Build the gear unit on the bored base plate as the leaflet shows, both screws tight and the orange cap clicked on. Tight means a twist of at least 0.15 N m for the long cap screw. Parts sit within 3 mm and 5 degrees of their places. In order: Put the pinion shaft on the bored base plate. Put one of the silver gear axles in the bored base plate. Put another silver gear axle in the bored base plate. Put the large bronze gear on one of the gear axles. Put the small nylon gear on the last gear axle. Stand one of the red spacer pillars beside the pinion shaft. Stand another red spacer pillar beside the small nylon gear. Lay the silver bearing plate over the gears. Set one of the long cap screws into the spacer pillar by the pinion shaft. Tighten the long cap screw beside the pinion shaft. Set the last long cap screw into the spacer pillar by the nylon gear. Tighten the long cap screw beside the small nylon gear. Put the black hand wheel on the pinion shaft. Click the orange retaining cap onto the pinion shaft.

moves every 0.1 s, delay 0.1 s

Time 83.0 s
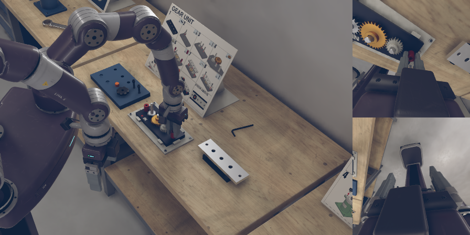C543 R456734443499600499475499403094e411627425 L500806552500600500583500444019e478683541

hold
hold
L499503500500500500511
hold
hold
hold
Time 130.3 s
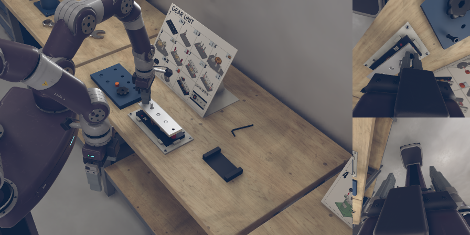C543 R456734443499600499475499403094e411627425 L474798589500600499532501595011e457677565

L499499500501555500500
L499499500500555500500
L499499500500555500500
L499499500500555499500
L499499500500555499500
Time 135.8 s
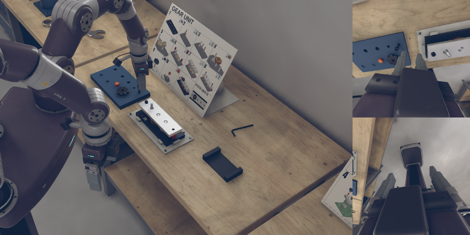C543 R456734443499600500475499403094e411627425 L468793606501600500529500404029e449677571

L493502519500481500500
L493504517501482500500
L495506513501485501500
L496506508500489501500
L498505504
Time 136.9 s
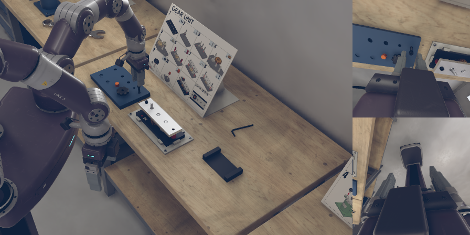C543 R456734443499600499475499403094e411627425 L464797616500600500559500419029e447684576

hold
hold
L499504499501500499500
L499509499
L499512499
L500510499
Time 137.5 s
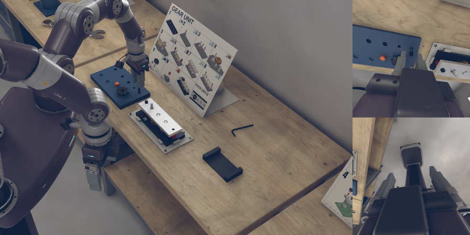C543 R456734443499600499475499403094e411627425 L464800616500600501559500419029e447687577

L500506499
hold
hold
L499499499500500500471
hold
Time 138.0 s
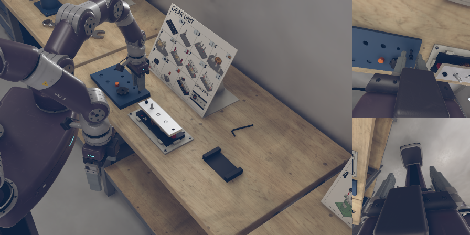C543 R456734443499600499475499403094e411627425 L464802616500600501559500419029e447689577

hold
hold
L500498499
L500492499
L500484499500499500500
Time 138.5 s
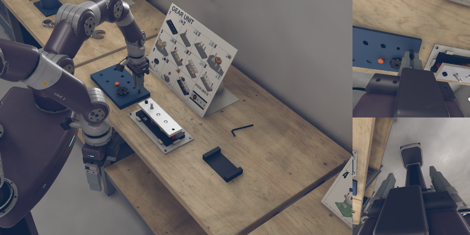C543 R456734443499600499475499403094e411627425 L464801616500600501559500419012e447688577

L501474496500495500500
L503467490500490500500
L509465480500486500500
L515467470499483500500
L519472463499482500500
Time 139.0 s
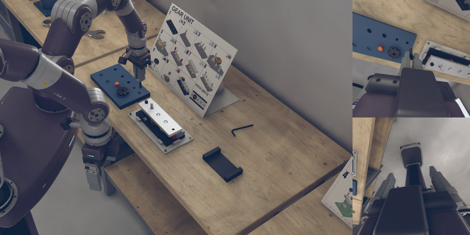C543 R456734443499600499475499403094e411627425 L467787611501600502571501430012e447676573

L521477460499482500500
L522482458499482501500
L522486457498482500500
L522492456498481500500
L523496455499481500500
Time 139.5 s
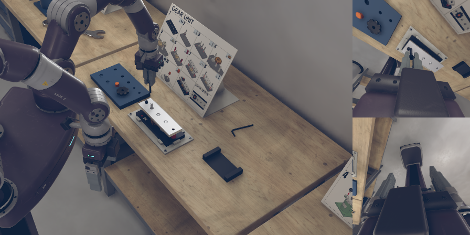C543 R456734443499600499475499403094e411627425 L479778590500600501590500457012e454663560

L523499455499482500500
L524501455499482500500
L524503455499482499500
L523506455499482499500
L521507458499483499500
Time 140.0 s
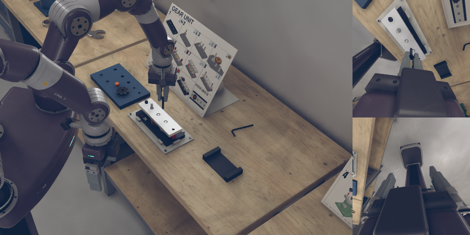C543 R456734443499600499475499403094e411627425 L492778567500600500599500489012e464660547

L518508463499485500500
L513509473499489500500
L509509483500493499500
L504507491500496499500
L501504496
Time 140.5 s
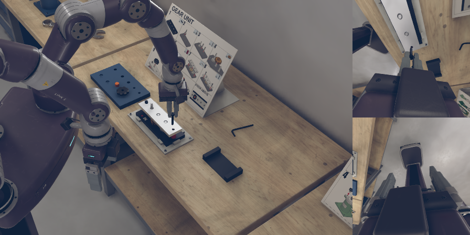C543 R456734443499600499475499403094e411627425 L500783553500600500600500510012e471664538

L499502499
hold
hold
L499499499
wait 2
L499502498
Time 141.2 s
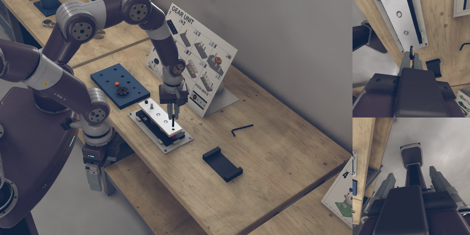C543 R456734443499600499475499403094e411627425 L500785553500600499599500511012e472665538

L499506498501500499500
L500508498
L499508498
L499509499
L499511499
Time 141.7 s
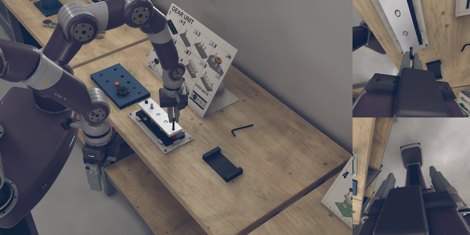C543 R456734443499600499475499403094e411627425 L501789552500600500599500511012e473668538

L499513499
L499514499
L499513499
L499510499
L499508499
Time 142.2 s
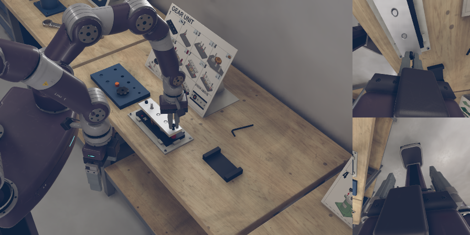C543 R456734443499600499475499403094e411627425 L501796552500600500599500511012e476674539

L498508499
hold
hold
hold
L499501499500516500500
L499501499500534500500
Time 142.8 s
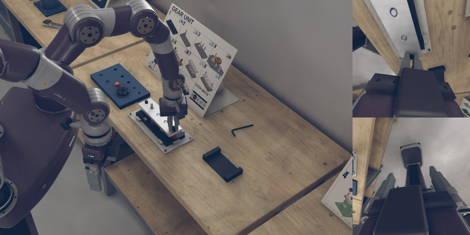C543 R456734443499600499475499403094e411627425 L500799552501600500599499511012e476677539

L500501499500546500500
L500501499500551500500
L500501499500554500500
L500501499501554500500
L500501499501555500500
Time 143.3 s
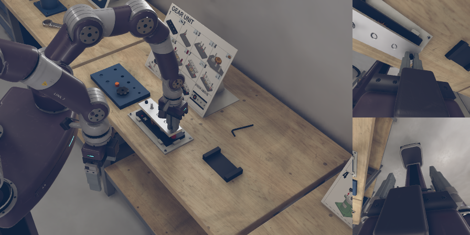C543 R456734443499600499475499403094e411627425 L500799552500600500577500437012e476677539

L500500499500554500500
L500500499500555500500
L500500499500554500500
L500500498500555500500
L500500498500555500500
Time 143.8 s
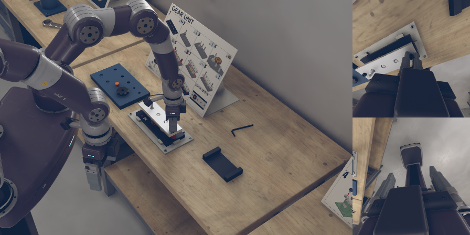C543 R456734443499600499475499403094e411627425 L500799552500600500490500401012e476677540

L500500498500555500500
L500500498500555500500
L500500498500555500500
L500500498500554500500
L500500498500554500500
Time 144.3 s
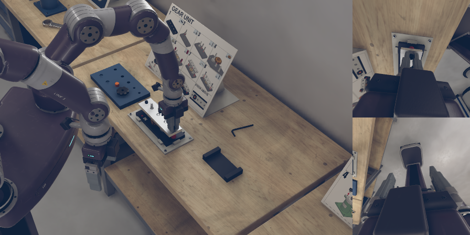C543 R456734443499600499475499403094e411627425 L500799553500600500411500454012e476677540

L500500498500554500500
L500500497500554500500
L499500497500554500500
L499500498500550500500
L499500498500542500510
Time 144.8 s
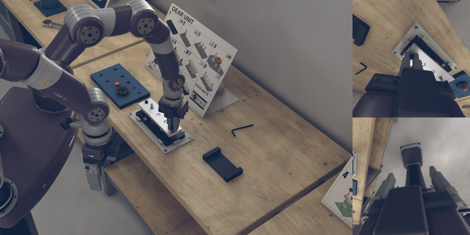C543 R456734443499600499475499403094e411627425 L501799553500600501412500548012e477677539

L499500498500525500500
L499500498
hold
L499499500500498500500
L499499500500484500500
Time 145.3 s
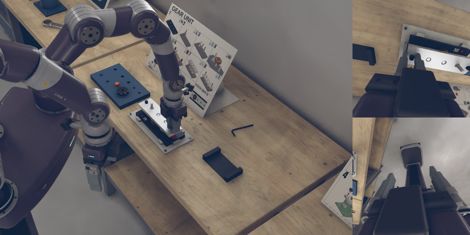C543 R456734443499600499475499403094e411627425 L501799552500600501438500578022e477677539

L499498499500467499500
L499498499500455499500
L498498499500449500500
L498499499499446500500
L499499499500446500500
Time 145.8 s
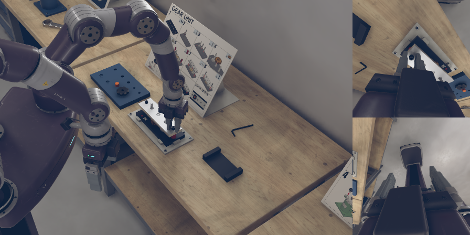C543 R456734443499600499475499403094e411627425 L500799552500600500402500519022e476677539

L499499499500446500500
L499499499500446500500
L499498499500446500500
L499498499500446500500
L499499500500446500500
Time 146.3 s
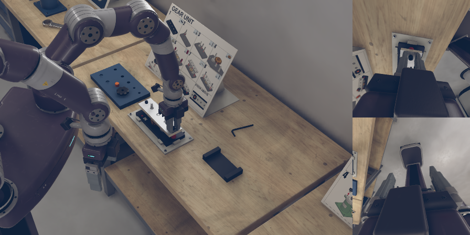C543 R456734443499600499475499403094e411627425 L501799552500600500424501435022e477677539

L499499500500446500500
L499499499500445499500
L499498499500445499500
L498498499500445500500
L498499499499446500500
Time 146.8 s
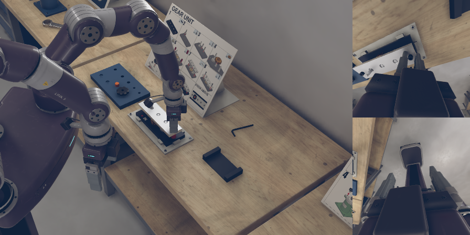C543 R456734443499600499475499403094e411627425 L501799552501600501514501401022e476677539

L499499499500446500500
L499499500500446500500
L499499499500446499500
L499499499500445499500
L499498499500445500500
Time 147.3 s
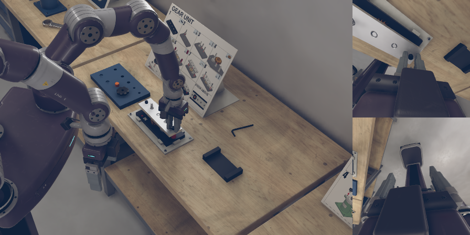C543 R456734443499600499475499403094e411627425 L501799552500600501591500458022e476677539

L499498499500445500500
Re500501500 L499499499500446499500e503498502
L499499500500446499500
L499498500500446500500
L498498499500446500500
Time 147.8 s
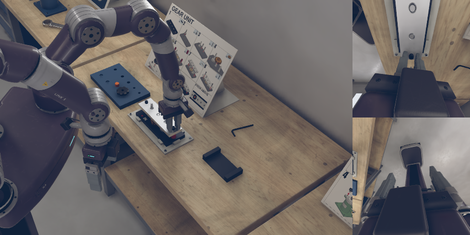C543 R456734443499600499475499403094e411628425 L501799552501600501579499562022e477676540

L499498499500446499500
L499499499500447499500
L499499499500451500500
L499499499500459500500
L499499500500475500500
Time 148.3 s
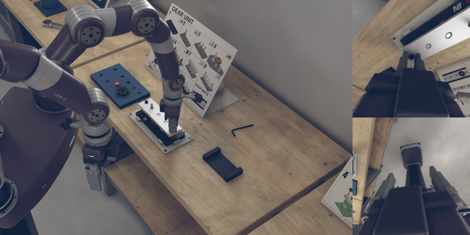C543 R456734443499600499475499403094e411628425 L501798552500600500504500600022e477676540

hold
hold
L499498499500501499478
hold
L499499499500500500500
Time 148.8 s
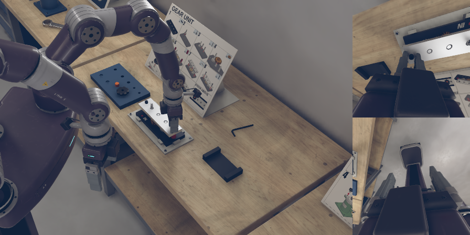C543 R456734443499600499475499403094e411628425 L501798552501600500482500598016e477676540

hold
hold
hold
L499499499500517500500
L499499499500534500500
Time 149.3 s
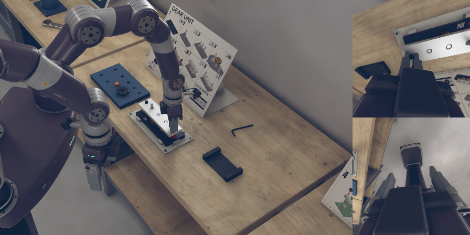C543 R456734443499600499475499403094e411628425 L501798552501600500485500599012e477676540

L499499499500545500500
L499499499500551500500
L499499499500554500500
L499499499501554500500
L499499499501555500500
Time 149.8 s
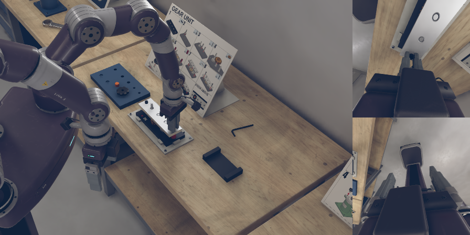C543 R456734443499600499475499403094e411628425 L501798552501600500574499568012e477676540

L499499499500555500500
L499499499500554500500
L499499499500554500500
L499499499500554500500
L499499499500554500500
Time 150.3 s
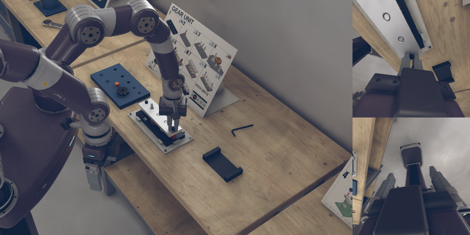C543 R456734443499600499475499403094e411628425 L500799552501600500599499484012e477676540

L499499499500555500500
L499499499501555500500
L500499499501554500500
L500499499500554500500
L500499499500554500500
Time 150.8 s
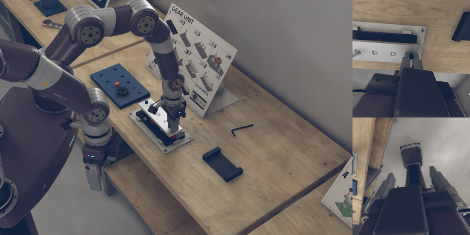C543 R456734443499600499475499403094e411628425 L500799552501600500531500405012e477676540

L500499499501555500500
L500499499501555500500
L500499499500554500500
L500499499500554500500
L500499499501555500500
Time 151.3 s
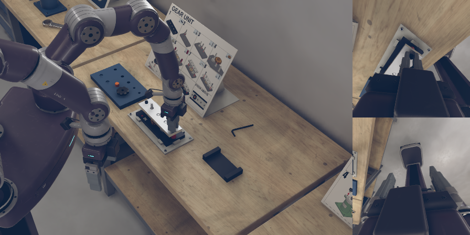C543 R456734443499600499475499403094e411628425 L500799552500600500445500416012e477676540

L500499498501554500500
L500499498500554500500
L500499498500554500500
L499499498500554499500
L499499498500555499500
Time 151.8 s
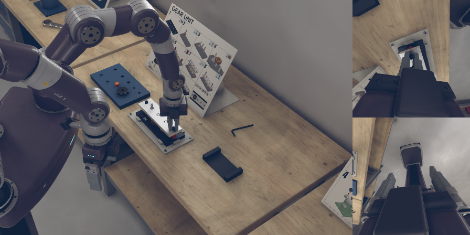C543 R456734443499600499475499403094e411628425 L500799552500600501400500501012e477676539

L499499498500554500500
L499499498500549500500
L499499498500541500510
L499499499500524500509
L499499499500509500500
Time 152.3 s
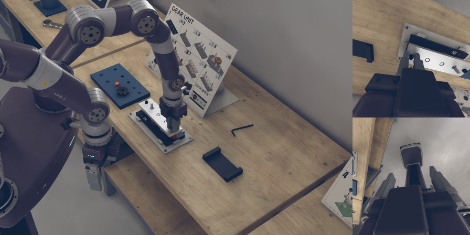C543 R456734443499600499475499403094e411628425 L501799552501600501437500578021e477676539

hold
L499499499500497500500
L499499499500483500500
L499499499500467500500
L499498499500455500500
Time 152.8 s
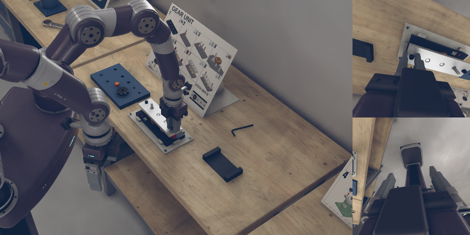C543 R456734443499600499475499403094e411628425 L501799552500600501426500567021e477676539

L499498500500449500500
L499499500500446499500
L499499499500445499500
L498499499500445500500
L498499499500446500500
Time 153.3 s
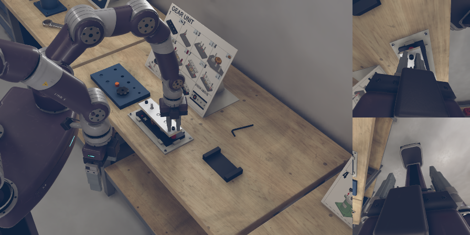C543 R456734443499600499475499403094e411628425 L501799552501600501405501469021e477676539

L499499499500446500500
L499498499499445500500
L499498499499445500500
L499499500500446500500
L499499500500446500500
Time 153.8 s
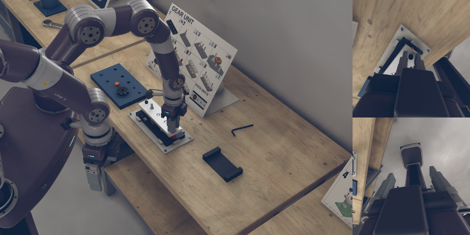C543 R456734443499600499475499403094e411628425 L501799552500600500474500403021e477676540

L499499499500446499500
L499498499500445499500
L498498499500446500500
L498499499500446500500
L499499499500446500500
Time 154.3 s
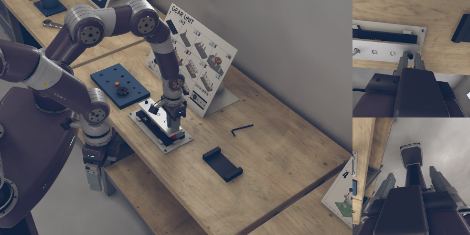C543 R456734443499600499475499403094e411628425 L500798552501600501559500420021e477676539

L499499499499445500500
L499499499499445499500
L499499500500446499500
L499498499500446500500
L499498499500446500500
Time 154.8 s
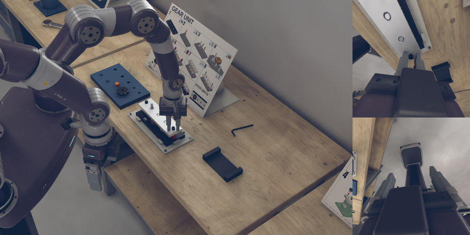C543 R456734443499600499475499403094e411628425 L501799552501600500600499507021e477676540

L499499499500446500500
L499499500500445500500
L499499500500446500500
L499499499500446499500
L499499499500447499500
